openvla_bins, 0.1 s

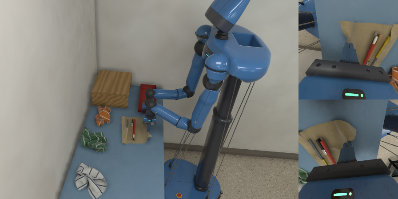R -13 136 2073, -9 80 59, 100 8 3, 2. L -6 219 1951, -8 80 59, -100 -8 -2, 2. Base. Camera 2245, 9 -80 -59

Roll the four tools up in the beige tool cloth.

132 133 132 127 128 128 0 132 134 132 128 128 128 0 128 128 128
